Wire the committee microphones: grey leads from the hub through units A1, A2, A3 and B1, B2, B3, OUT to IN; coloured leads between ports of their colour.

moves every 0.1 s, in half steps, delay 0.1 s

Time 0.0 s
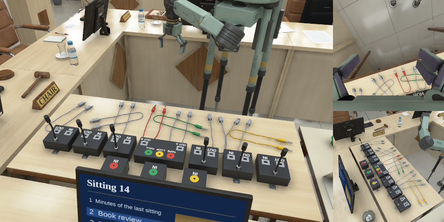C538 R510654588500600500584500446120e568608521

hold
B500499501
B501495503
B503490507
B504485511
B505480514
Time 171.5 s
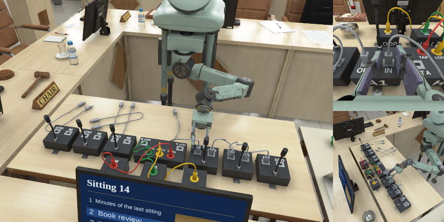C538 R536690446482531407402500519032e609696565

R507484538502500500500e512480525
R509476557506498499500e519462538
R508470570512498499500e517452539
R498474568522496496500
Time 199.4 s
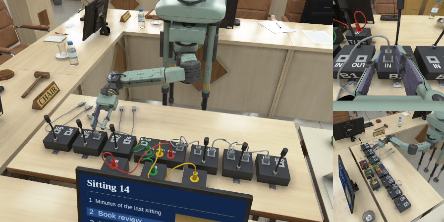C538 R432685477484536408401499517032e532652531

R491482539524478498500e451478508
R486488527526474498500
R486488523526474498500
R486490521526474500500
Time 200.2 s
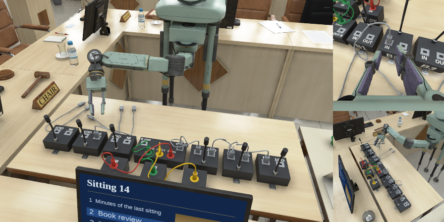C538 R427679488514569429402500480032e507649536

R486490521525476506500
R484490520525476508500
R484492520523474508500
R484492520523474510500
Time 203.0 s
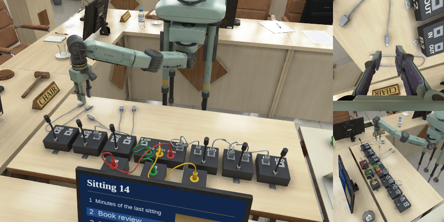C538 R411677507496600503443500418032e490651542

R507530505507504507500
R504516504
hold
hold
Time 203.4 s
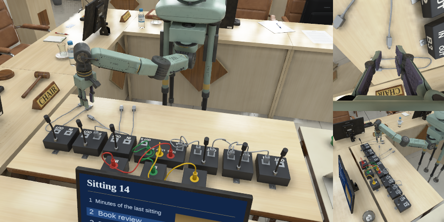C538 R413682508492600506441501419032e494655539

hold
R504506496504502504497
R509512493511502507500
R515520489517500513500e530518481
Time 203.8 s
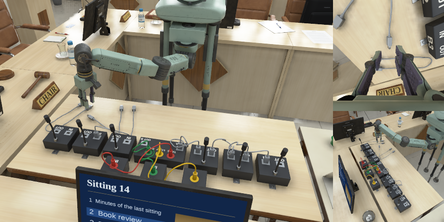C538 R413684508490599510440502420032e496656538

R517522484520500516500e538518479
R519526482524500518500e538526479
R521528484526500518500
R519530484524500518500
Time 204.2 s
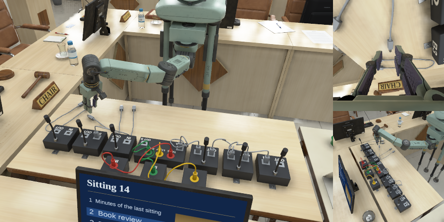C538 R418690504476593528440509421029e503662533

R517532486524498518500
R504542500519498514500
R491550511513500511500
R485546517507500505500
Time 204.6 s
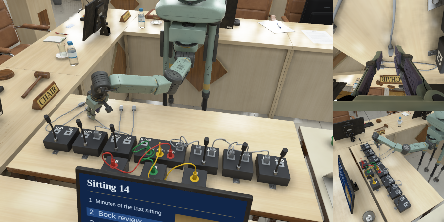C538 R418698504468586539439512422029e509671530

R489532513502498504471
R495516508
R498508504500500500500
hold
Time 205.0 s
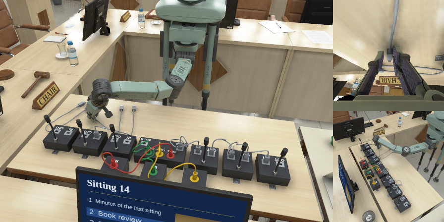C538 R417703506466585539440512421015e510675529

hold
R500486500497504494500
R500470500493510491500
R500452500487516485500
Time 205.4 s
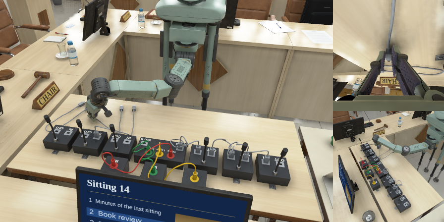C538 R417698506472588538436513424014e507671531

R504442498484520481500
R506440497484526483500
R510450497485532487500
R514468497489536493500
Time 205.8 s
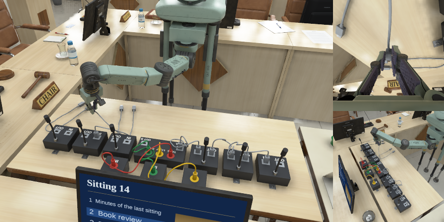C538 R418688505487594532425512435014e494659537

R518484498496536498500
R520494496498536500500e483480514
R518494496500538500500e480470522
R518492498500538500500e482468524
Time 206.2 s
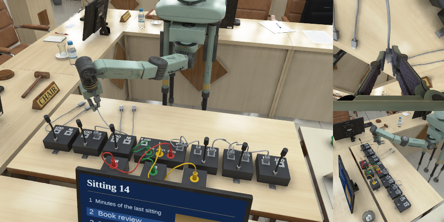C538 R422685505497595533410512458014e489654541

R520494496500538500500e484472522
R520496494500536500500e484476522
R518494496500536502500e484476522
R520494496498538502500e484476520
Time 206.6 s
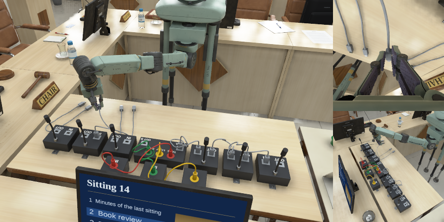C538 R426684504505595532402511484014e486648546

R520494496498538500500e486482519
R522494496500536500500e489484515
R520494496500536500500e493484513
R520494494500536502500e497484508
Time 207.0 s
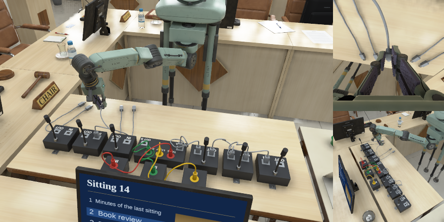C538 R430682503513595529401510512014e484644549

R520496496500536500500e500484504
R520496494500538500500
R520494494500538500500
R520494496502536500500
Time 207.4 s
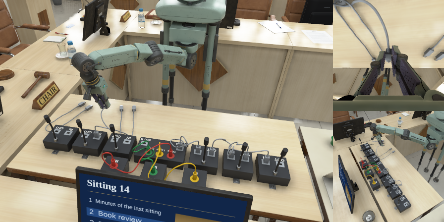C538 R434681502520595525408509539014e485641550

R520494496502536502500e524486494
R518494494500538502500e531488491
R519494492498538502500e535486487
R519494490496536504500e541484486
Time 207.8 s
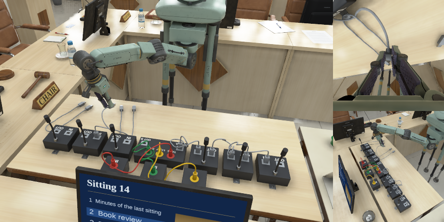C538 R438680501525595519422508562014e490638548

R519494488497536506500e545484486
R519494484495536508500e549478490
R519496482493536511500e553476491
R520496478493534515500e561482487
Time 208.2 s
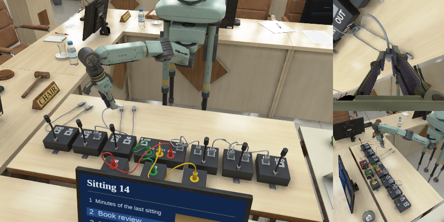C538 R443679498522597506445507583014e501633546

R520496474493534517500e567490484
R520496472492530519500e569494484
R519498470492530523500e572502480
R519498466492528525500e576516475
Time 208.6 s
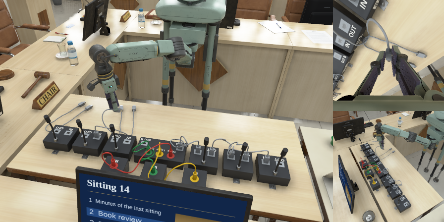C538 R447678491507600497464506593014e516632542

R517500464494526527500e576530473
R515500465495524529500e574542471
R517500462495522531500e572554470
R517500460495520533500e568558474
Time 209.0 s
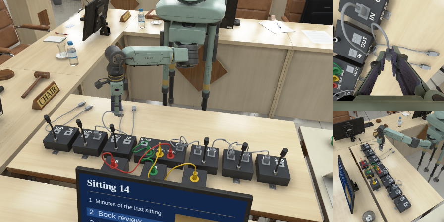C538 R451678483485599493480504598014e531640536

R516500458497518534500e561550481
R515500461497518534500
R515500461497518532500
R515500461499518534500
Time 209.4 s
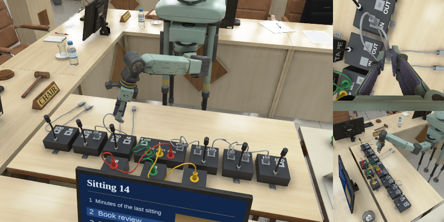C538 R454678476463593494491503600014e543650533

R515500461501518534500
R517500460501516534500
R515500461503516534500
R514500459503518534500
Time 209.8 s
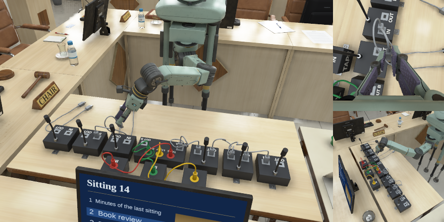C538 R458678466438578503505500600014e548661531

R513500463505516532500
R511502465505514532500
R505506469505514532500
R490518479505512530500
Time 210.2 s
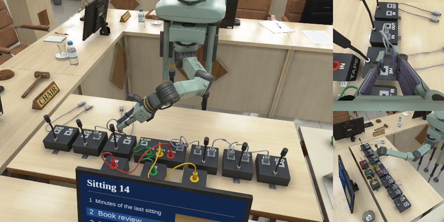C538 R459678460424564512516499599014e544669528

R477528488504508526500
R470532497504504520500
R470530503503500514500
R482516504
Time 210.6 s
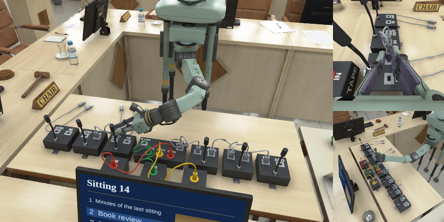C538 R454685458416551517519499598014e541677528

R494506503
hold
hold
hold
R502504500496500498500
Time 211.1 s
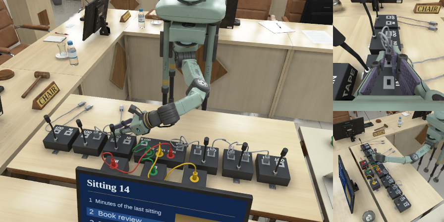C538 R453685459415550517519499598014e541678528

R502508502492500497500
R502512502
R502512500
R500512500498500500500
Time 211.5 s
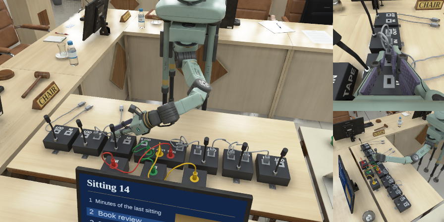C538 R454687459416552515519503598014e543680528

R498514500
R498516500
R498520500
R498526500
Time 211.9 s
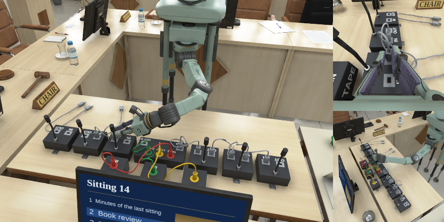C538 R454688459415551514519504598014e545681528

R496530500501500494500
R496534498501500492500
R494538499501502490500
R494542499
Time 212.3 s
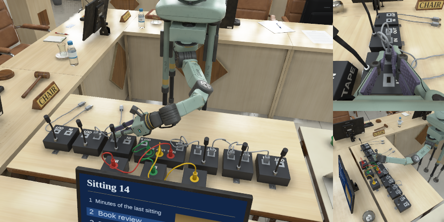C538 R454689459416552514519504598014e544681528

R494536499499500490500
R494538499
R494542499499500490500
R494546499
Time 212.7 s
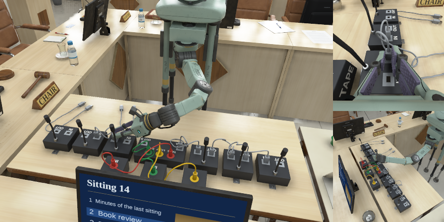C538 R454690459416553514519504598014e545682528

R492548499499500488500
R500506496500500500500
hold
hold
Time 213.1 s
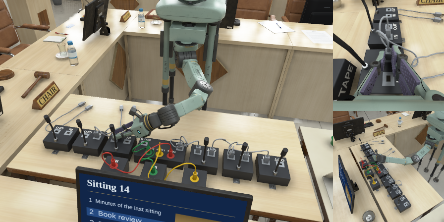C538 R454691459416552515519503598014e545682528

R498504498498500498500
hold
hold
R498506498
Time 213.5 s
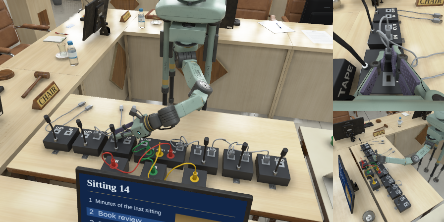C538 R454691459416553514519504598014e545682528

R498508498
hold
hold
R498502498
R498498498500500498518
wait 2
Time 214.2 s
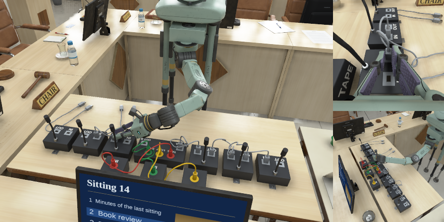C538 R454690459417553515519503598020e544681528

hold
R504500500
R518488496
R532476495500498498500
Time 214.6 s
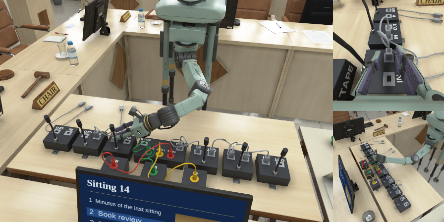C538 R455690459417553514519503598032e545681528

R550460496497496494500
R556454501497492490500
R541464514499482486500
R519480530500472482500
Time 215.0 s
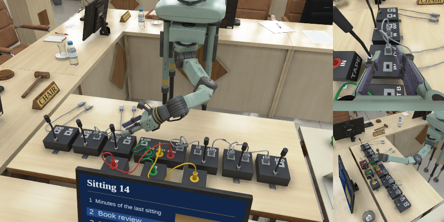C538 R465681459420559507512504599032e554675530

R504492540500468480500
R498496542500468482500
R498498542502468482500
R498498542504468482500
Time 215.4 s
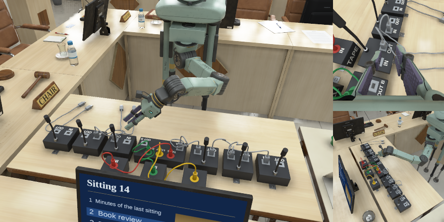C538 R465680468429570489488503599032e567670535

R498496542504468482500
R500496542505468484500
R500496542507468483500
R500496542509468483500
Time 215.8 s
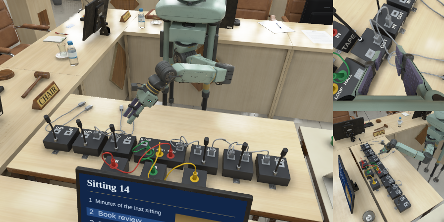C538 R465679478445580475462503592032e572657540

R498496542511468483500
R498498542511468483500e481452508
R498498542511468485500e478470500
R498498542511468485500e473484494
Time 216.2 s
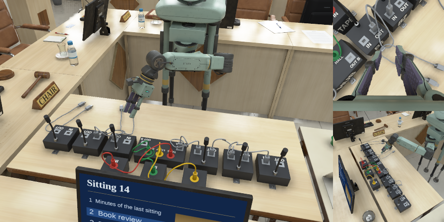C538 R465679486460587470444502583032e569647542

R498500544513468485500e467496487
R498500542515468487500e464506481
R498500542515468487500e465494487
R496502545515468487500e463492489
